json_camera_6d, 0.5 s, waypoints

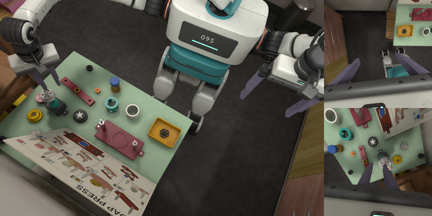R -396 -86 794, -12 41 90, -87 40 -30, 35. L 302 -14 642, -12 41 90, -92 -38 5, 128. Camera 1758, 12 -41 -90
{"right": {"position": [-0.396, -0.086, 0.794], "rotation": [0.481, 0.820, -0.312, -0.868, 0.395, -0.300], "gripper": 0.035}, "left": {"position": [0.302, -0.014, 0.642], "rotation": [-0.363, 0.829, -0.426, -0.924, -0.378, 0.053], "gripper": 0.128}}

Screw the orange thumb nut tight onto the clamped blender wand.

{"right": {"position": [-0.288, -0.099, 0.937], "rotation": [0.750, 0.633, -0.192, -0.651, 0.654, -0.387], "gripper": 0.039}, "left": {"position": [0.301, -0.015, 0.642], "rotation": [-0.363, 0.829, -0.426, -0.924, -0.378, 0.053], "gripper": 0.128}}
